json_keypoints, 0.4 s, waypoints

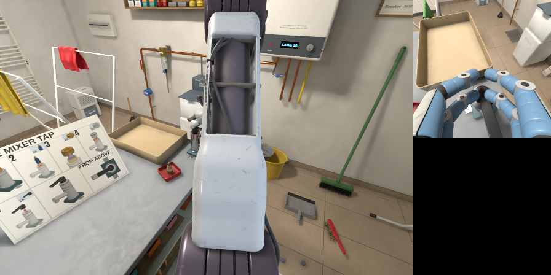R 618 -569 183, 71 -24 -66, -31 -95 1, 7, tips 19 -11 147, 18 12 147, -18 11 146, -18 -13 146. Camera 193 112 643, 38 -73 -57, -89 -46 0
{"arm": {"points": [532.7, -540.5, 263.0, 622.0, -556.3, 183.3, 613.5, -582.1, 183.5], "thumb": [18.9, -11.5, 146.7], "index": [18.4, 11.7, 146.7], "middle": [-18.4, 10.9, 145.8], "ring": [-18.4, -12.6, 145.7]}}

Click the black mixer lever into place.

{"arm": {"points": [532.9, -540.2, 269.1, 621.7, -555.7, 188.7, 613.2, -581.6, 188.9], "thumb": [18.9, -11.7, 146.8], "index": [18.4, 12.2, 146.8], "middle": [-18.4, 13.0, 146.8], "ring": [-18.4, -11.9, 146.4]}}
